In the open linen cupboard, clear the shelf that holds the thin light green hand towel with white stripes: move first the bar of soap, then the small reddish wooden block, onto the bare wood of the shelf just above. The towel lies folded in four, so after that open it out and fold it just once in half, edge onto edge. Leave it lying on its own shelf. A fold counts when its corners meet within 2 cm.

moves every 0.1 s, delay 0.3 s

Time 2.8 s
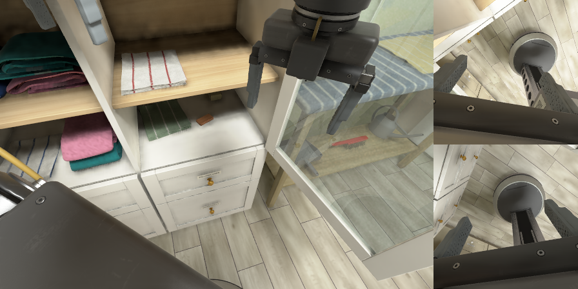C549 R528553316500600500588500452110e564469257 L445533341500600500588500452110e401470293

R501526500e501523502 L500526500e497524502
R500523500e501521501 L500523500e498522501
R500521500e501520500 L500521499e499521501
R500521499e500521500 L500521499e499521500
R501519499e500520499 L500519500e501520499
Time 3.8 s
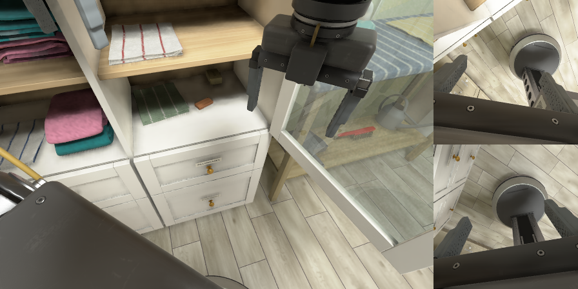C549 R528554316500600500588500452110e564470258 L445534341500600500588500452110e400471294

R500520500e500521500 L501520499e500520500
R501518500e500520499 L501518500e502520499
R500513500e499518496 L500513500e505517496
R500507500e499511497 L500507500e503510497
hold
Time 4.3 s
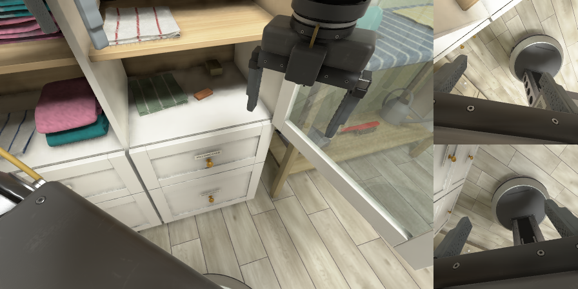C549 R528554316500600500588500452110e564470258 L445534341500600500588500452110e400471294

hold
hold
hold
L500501499500500500485
L498502495499501498500
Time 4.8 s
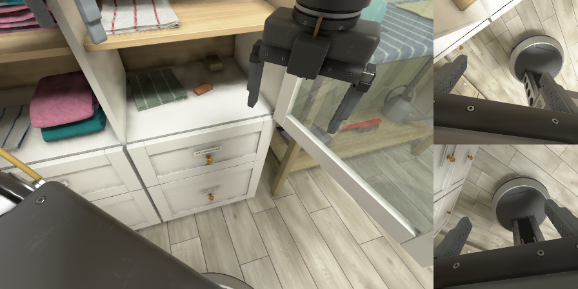C549 R528552316500600500588500452110e564469257 L445532341500600500588500452110e401470293

L496504490497502496500e488505493
L492507481494504491500e477511488
L489510471491507487500
L484513461487509483500e451535487
L481516454484511479500e447542482
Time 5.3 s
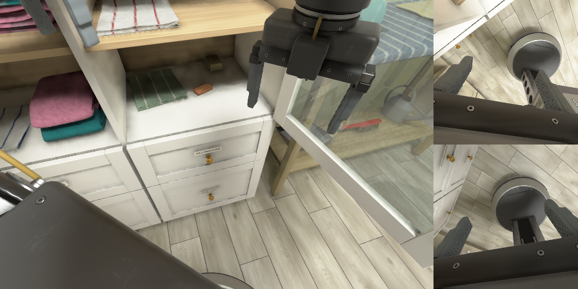C549 R528552316500600500588500452110e564469257 L443534336506600495586492450095e395473290

L480516450483512478500e450546475
L479516448483512478500e458545471
L478516447483512477500e465544469
L478517449482511477500e477532467
L477523456480506478500e489517472
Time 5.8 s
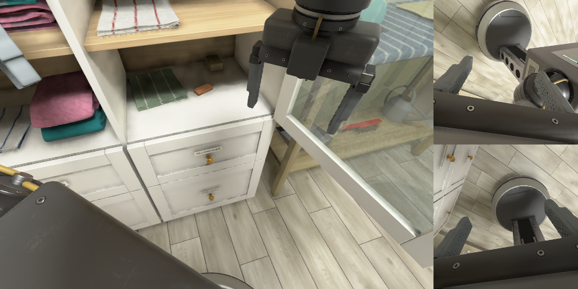C549 R528552316500600500588500452110e564469257 L433542312538586466564449443095e370495280

L478529466478501479500e502497485
L480537477477496481500e506490505
L483544484476492484500e503495527
L487551482476493486500e495511540
L492555476477495488500e487531544
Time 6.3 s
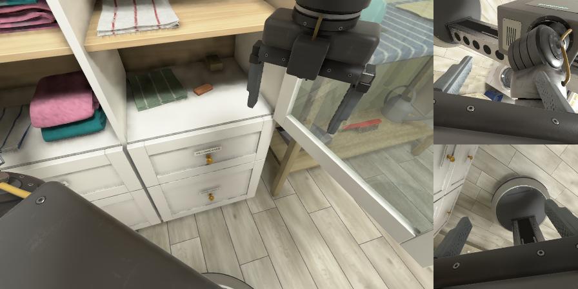C549 R528552316500600500588500452110e564469257 L422556292563546438530411465095e364503270

L499555471480497489500
L506554469482498489500
L516552470483495489500
L525549472483491489500
L530538477485488491500
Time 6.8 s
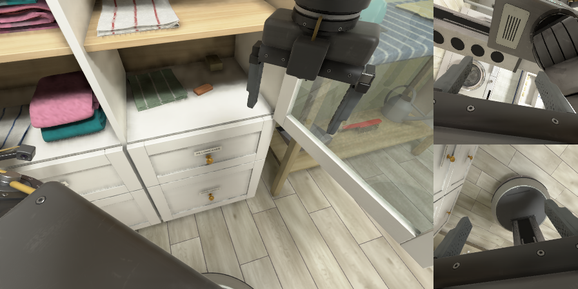C549 R528552316500600500588500452110e564469257 L420584279576501434507400506095e358521292

L533529482487487493500
R501500499 L535521488489486494500
L536513498489486495500
L538507507489486495500
L541504513488485495500e520556523
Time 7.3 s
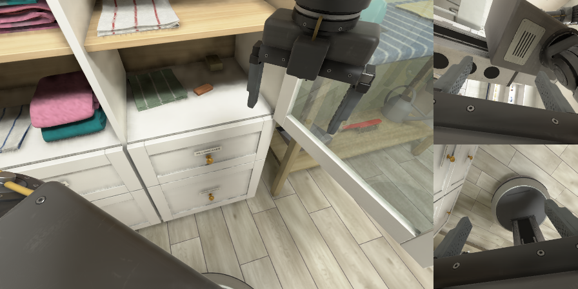C549 R528552316500600500588500452110e564469257 L436603268584470455484407532095e359551310

L547503524486483494500e518563507
L553502536484481494500e517566493
L554501547483480493500
L550500553483479493500
L546500557482480494500
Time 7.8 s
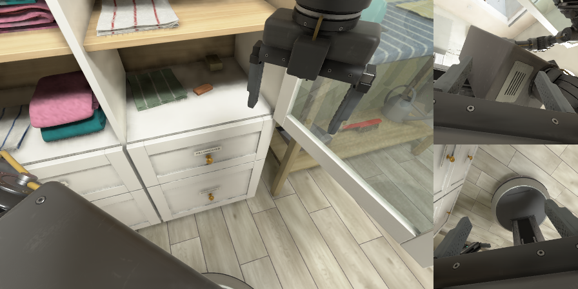C549 R528552316500600500588500452110e564469257 L459606278588453488463419546095e369582319

L543499560481481494500
L540498561482481494500e525543483
L538498563482481495500e522540477
L534499564481482495500e524537477
L532498566481483495500e531536480
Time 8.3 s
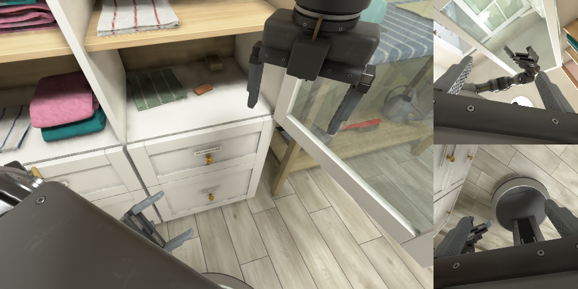C549 R528553316500600500588500452110e564469257 L484606307578447534437442552095e383610313

L528497567481483496500e537533486
L525496567480483496500e543532489
L522494569478483496500e550531493
L518493569477484496500e556528494
L514491569476484497500e565525496
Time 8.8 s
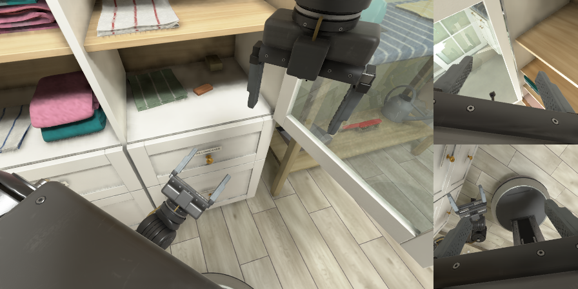C549 R528553316500600500588500452110e564469257 L501605341557459571418465545095e402629304

L510491566476484497500e572519500
L506491558478486497500e571511504
L502492546482489498500e563505504
L500493532488493499500e547502502
L498495520493495499500e531500500
